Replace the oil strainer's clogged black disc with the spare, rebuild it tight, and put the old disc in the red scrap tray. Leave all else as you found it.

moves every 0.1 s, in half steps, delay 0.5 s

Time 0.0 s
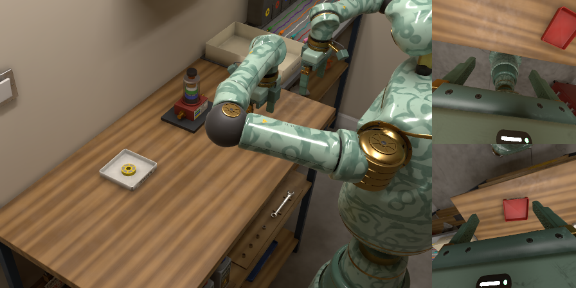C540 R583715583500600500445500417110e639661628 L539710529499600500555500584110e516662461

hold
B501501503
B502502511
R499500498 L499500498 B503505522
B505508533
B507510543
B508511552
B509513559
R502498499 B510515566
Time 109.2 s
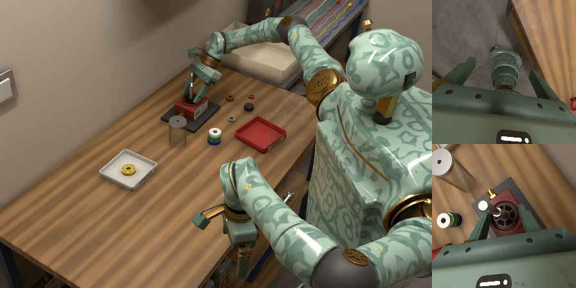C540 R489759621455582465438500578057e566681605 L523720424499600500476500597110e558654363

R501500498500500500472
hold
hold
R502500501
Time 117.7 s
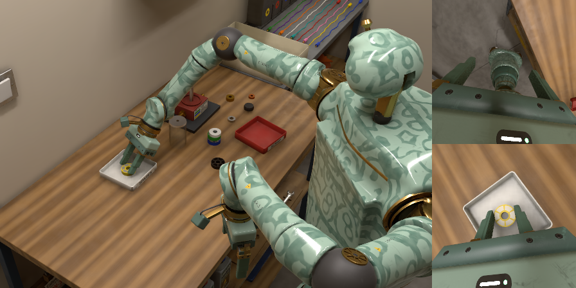C540 R444774542455582464438500578040e518675569 L523720425499600500476500597110e558654363

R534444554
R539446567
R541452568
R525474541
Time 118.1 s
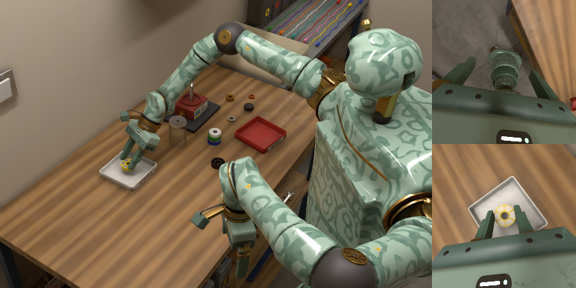C540 R446764544455582464438500579040e520668571 L523720424499600500476500597110e558654363

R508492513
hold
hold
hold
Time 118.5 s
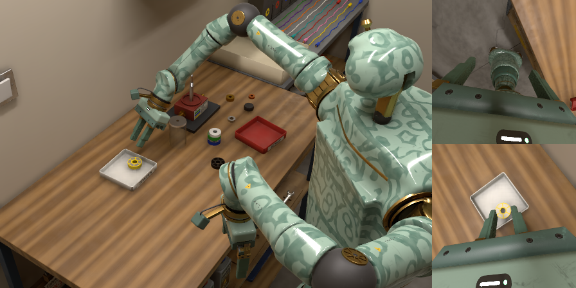C540 R453754557454582464438500579029e530658579 L523720425499600500476500597110e558654363

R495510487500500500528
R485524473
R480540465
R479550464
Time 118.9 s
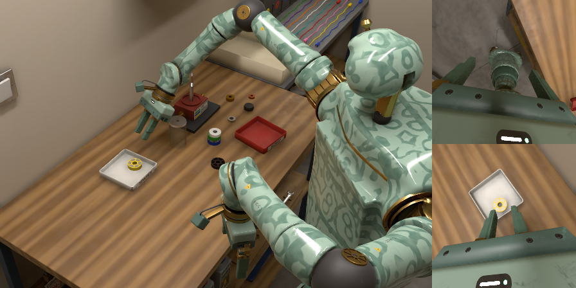C540 R454753558455582464438500579029e531658580 L522720424499600500476500597110e558654363

R485558473
R491560482
R496550492
R500538500
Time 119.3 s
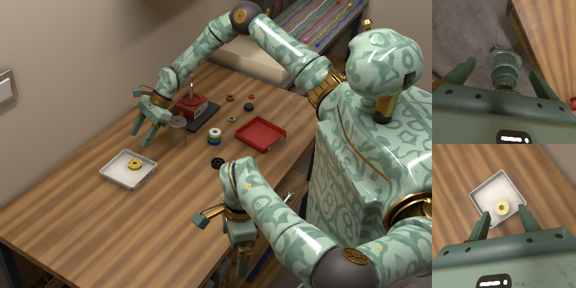C540 R450760552455582464438500579057e527662577 L522720424499600500476500597110e558654363

R502520501
hold
hold
R502500497
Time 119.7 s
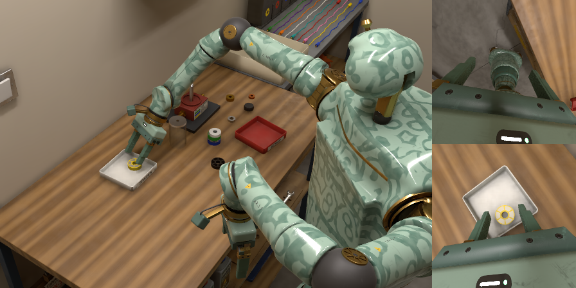C540 R448771549455582464438500578057e522672575 L522720425499600500476500597110e558654363

R501500496502500501500
hold
hold
hold
R503498499500500500472
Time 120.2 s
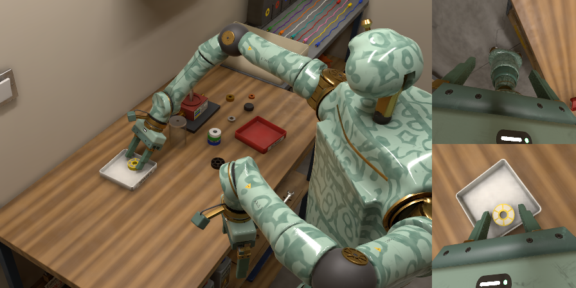C540 R448774549455582464438500578057e522675575 L523720425499600500476500597110e558654363

hold
hold
hold
hold
hold
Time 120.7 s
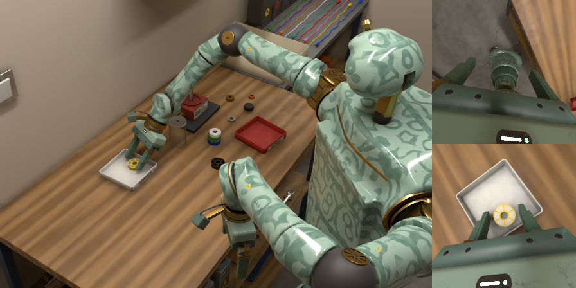C540 R448774548455582465438500578046e522675575 L523720425499600500476500597110e558654363

R500476500
R502452504
R512442518
R524440536
R532440556498500499500
R540442570
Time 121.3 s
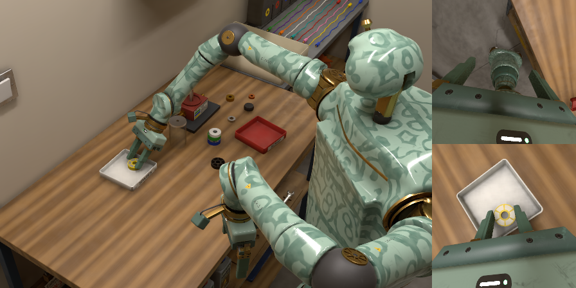C540 R449773548455582465438500578040e522673575 L523720425499600500476500597110e558654363

R545446576
R547448577e556458528
R546450579
R546452579
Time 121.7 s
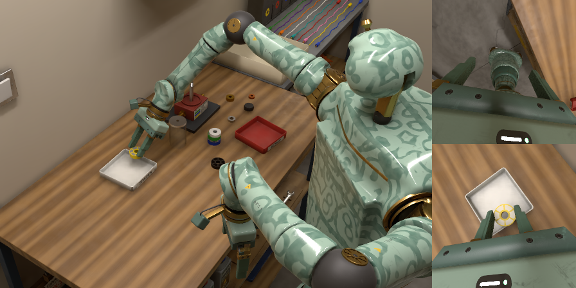C540 R453759556454582465438500579040e529662580 L523720424499600500476500597110e558654363

R546454582
R547454585
R547456585
R548458583
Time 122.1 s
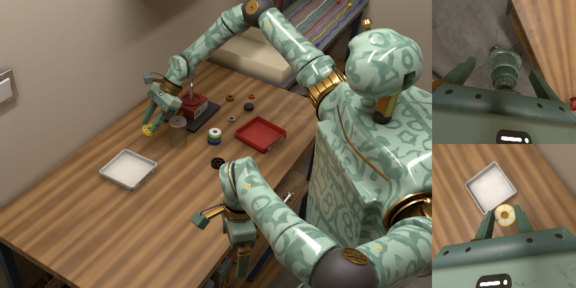C540 R461748571454582464438500579040e541654587 L523720425499600500476500597110e558654363

R547460585
R547462587e526494508
R549466588500498500500e522500507
R547472585
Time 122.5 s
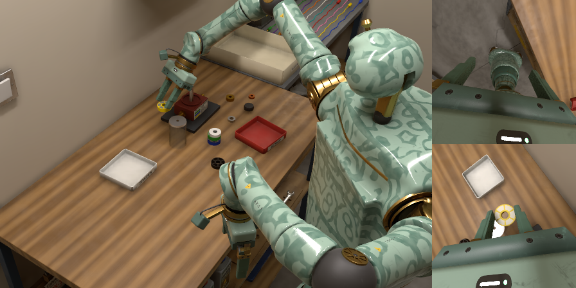C540 R471738589454582465439500579040e553649592 L523720425499600500476500597110e558654363

R540488570
R529502551
R515506527
hold
